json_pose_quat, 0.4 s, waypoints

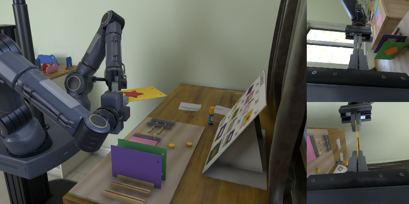R 487 -144 229, -13 99 0, 1 0 100, 1. L 420 -81 230, 50 -87 0, -1 0 -100, 1. Base. Camera 838 -817 510, -33 88 -35, 93 36 1
{"right": {"position": [0.487, -0.144, 0.229], "rotation": [0.048, 0.042, -0.706, -0.706], "gripper": 0.001}, "left": {"position": [0.420, -0.081, 0.230], "rotation": [0.180, -0.185, 0.683, -0.683], "gripper": 0.001}, "base": [0.000, 0.000, 0.000]}

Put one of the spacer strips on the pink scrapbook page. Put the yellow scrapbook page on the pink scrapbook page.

{"right": {"position": [0.487, -0.144, 0.228], "rotation": [0.048, 0.042, -0.706, -0.705], "gripper": 0.025}, "left": {"position": [0.421, -0.081, 0.230], "rotation": [0.181, -0.184, 0.682, -0.684], "gripper": 0.000}}
